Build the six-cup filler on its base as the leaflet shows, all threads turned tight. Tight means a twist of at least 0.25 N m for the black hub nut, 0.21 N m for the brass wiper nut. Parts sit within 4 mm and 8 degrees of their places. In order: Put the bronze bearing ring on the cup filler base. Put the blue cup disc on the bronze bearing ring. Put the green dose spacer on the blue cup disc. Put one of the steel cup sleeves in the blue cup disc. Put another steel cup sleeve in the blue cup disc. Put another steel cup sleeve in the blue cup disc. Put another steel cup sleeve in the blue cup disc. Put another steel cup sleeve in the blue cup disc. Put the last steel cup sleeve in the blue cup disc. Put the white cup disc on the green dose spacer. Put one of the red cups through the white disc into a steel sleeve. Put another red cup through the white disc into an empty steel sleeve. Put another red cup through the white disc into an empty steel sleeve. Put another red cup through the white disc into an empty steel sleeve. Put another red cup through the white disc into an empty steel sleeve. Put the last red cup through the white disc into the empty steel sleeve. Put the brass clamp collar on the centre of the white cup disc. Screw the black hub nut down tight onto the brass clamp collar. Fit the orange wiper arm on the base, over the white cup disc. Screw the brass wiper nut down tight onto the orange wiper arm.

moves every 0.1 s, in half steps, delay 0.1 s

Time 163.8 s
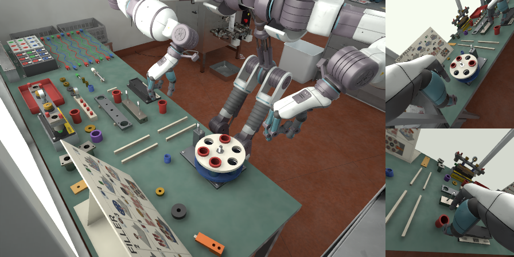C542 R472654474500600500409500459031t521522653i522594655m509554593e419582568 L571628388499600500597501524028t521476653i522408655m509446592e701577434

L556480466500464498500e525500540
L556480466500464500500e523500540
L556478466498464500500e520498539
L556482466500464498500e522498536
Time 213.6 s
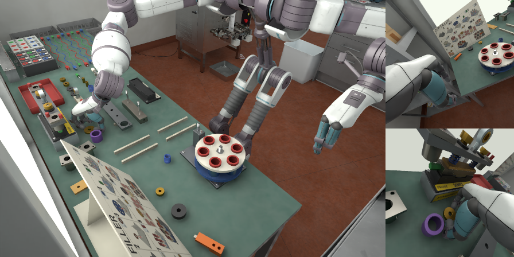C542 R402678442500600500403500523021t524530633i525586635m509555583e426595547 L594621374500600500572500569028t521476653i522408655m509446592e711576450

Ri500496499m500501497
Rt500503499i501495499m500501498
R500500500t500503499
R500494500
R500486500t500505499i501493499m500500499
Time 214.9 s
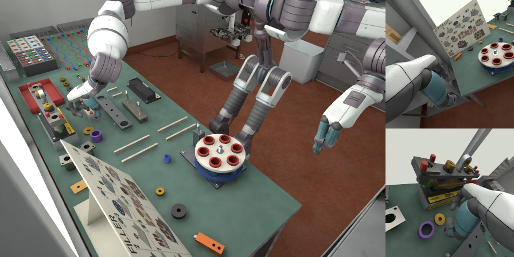C542 R402658441500600499403500523012t524535632i526579634m509555581e424585549 L594621373500600500572500569028t521476653i522408655m509446592e711576450

R597446465502476500500t500503501i500497501m500500510e506474478
R578476471502484500500t500504501i501496501e508488478
R534496487500494500500t500503500i501496500
Rt500503500i501495500
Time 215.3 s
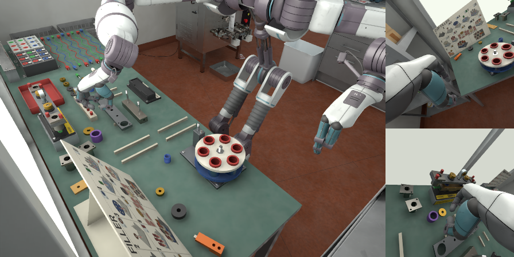C542 R418646436499600500400499510007t524538633i526576635m509554593e425579545 L595621373500600500572500569028t521476653i522408655m509446592e711576450

Rt500503500i500495500
Rt500504500i500495500
Rt500504500i500495500
Rt500504500i501495500
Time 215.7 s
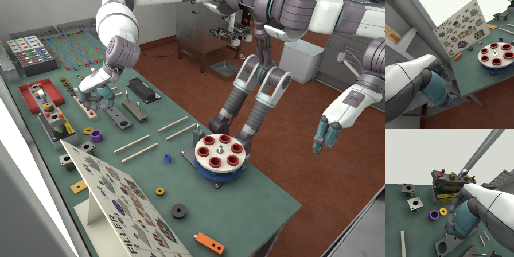C542 R419646436500600500400500509000t524542633i527570635m509554593e425579545 L594621374500600500572500569028t521476653i522408655m509446592e711576450

Rt500504500
R488496502500502500500t500497500i499508500
R469490509500504500500t500493500i498512500
R448494513500506500500t500489501i498515500
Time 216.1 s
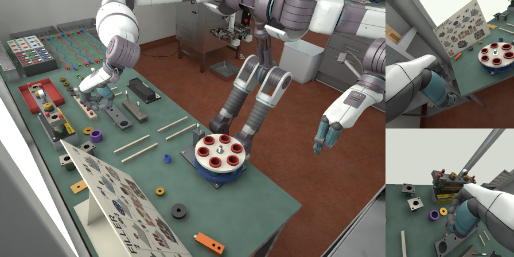C542 R418646436500600500400500510000t524545634i528567635m509554593e425579545 L594622373500600500572500569028t521476653i522408655m509446592e711576450

R434506516500508500500t500489501i499512500
R436518516500508500500t500489500i499511500e495504515
R447522511500506500500t500489500i499511500
R467522507500504500500t500491500
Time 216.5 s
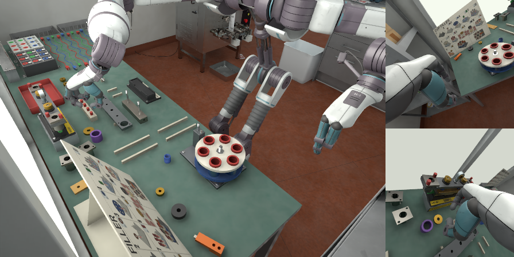C542 R405647439500600500401500515017t524532634i526585635m509554593e424579549 L594621374500600500572500569028t521476653i522408655m509446592e711576450

R486520503i499505500
R498514500
R500510500
R500508500
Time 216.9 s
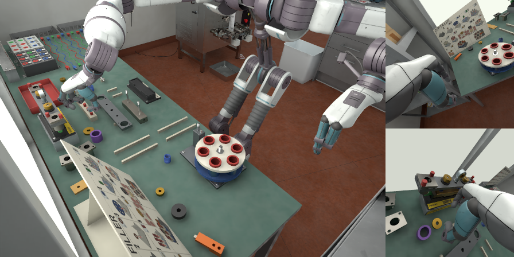C542 R401651440500600500401500517030t524523634i525593635m509554593e424581549 L594621373500600500572500569028t521476653i522408655m509446592e711576450

hold
hold
hold
R505522497501502506500
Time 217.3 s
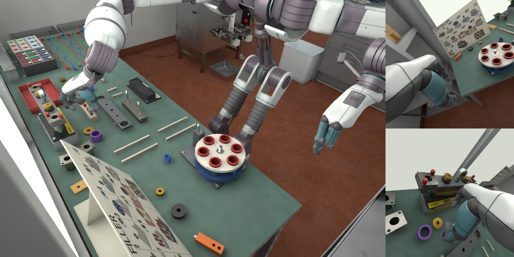C542 R401652440500600500401500517030t524523634i524593635m509554593e424582549 L594621373500600500572500569028t521476653i522408655m509446592e711576450

R507546494502502510500
R505556495e507522484
R500548498e503518495
R500548500e503522497
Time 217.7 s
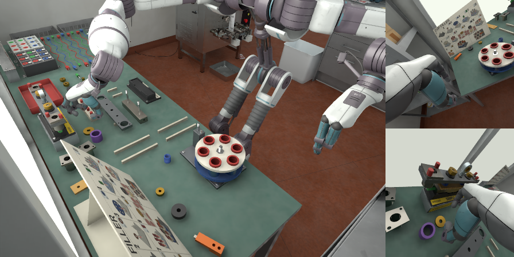C542 R402659439496600501402496518030t524523634i524593635m509554593e425585547 L594622373500600500572500569028t521476653i522408655m509446592e711576450

R502550502e505526495
R500546500e505522495
R502548500
R500540500
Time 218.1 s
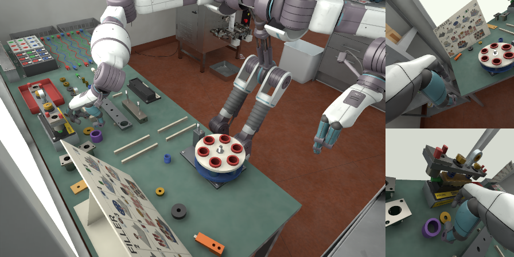C542 R402670439496600501402496518030t524523634i524593635m509554593e426590545 L594621374500600500572500569028t521476653i522408655m509446592e711576450

R500528500
R500522502
R500516500
hold
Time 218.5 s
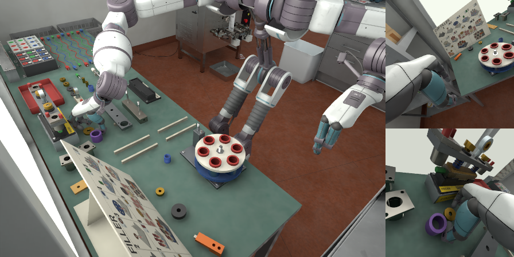C542 R402677439496600501402496518030t524523634i524593635m509554593e427594545 L594621373500600500572500569028t521476653i522408655m509446592e711576450

R498506498500498500500i500500501
hold
hold
Rt500504499i501496499
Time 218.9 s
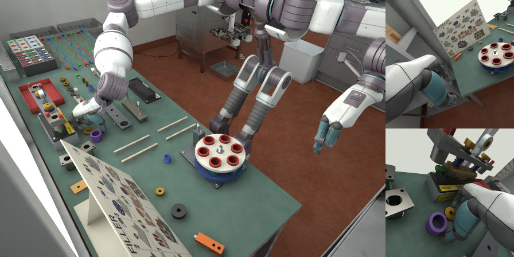C542 R402677439495600501402495518030t524523634i524593636m509554593e427595545 L594621374500600500572500569028t521476653i522408655m509446592e711576450

R498504498499500496500t500505500i501495499
hold
R498502498501498496500t500504500i500500499
Rt500503500i500501500
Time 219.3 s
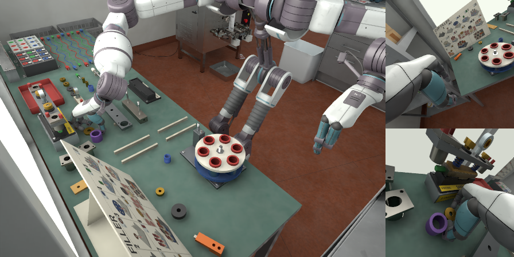C542 R402678439496600500402496518023t524528634i525589635m509554593e426595545 L594621374500600500572500569028t521476653i522408655m509446592e711576450

Rt500503500
Rt500503500
Rt500501500
Rt500500499i500497499m500500499
Rt501502498i501494498m500500496
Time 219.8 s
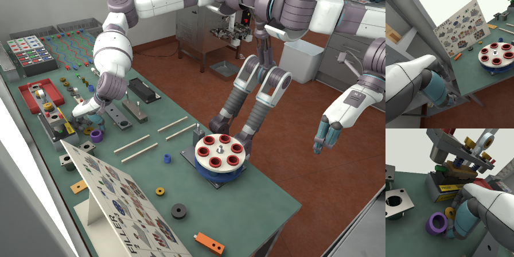C542 R402678439496600500402496518021t524531634i525589635m509554593e426595545 L594621374500600500572500569028t521476653i522408655m509446592e711576450

Rt501505498i501493498
Rm500500496
Rt501506499i501495499m500500496
Ri501495499m500500496
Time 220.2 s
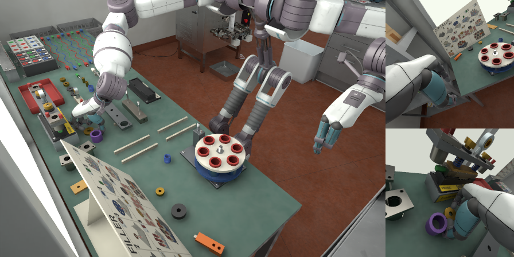C542 R402678439496600500402497518019t524531633i525586634m509554589e426595545 L594621374500600500572500569028t521476653i522408655m509446592e711576450

R500500498i501494499m500500496
R500498498t500506498m500500496
R500496498t500507498m500500496
R498496500
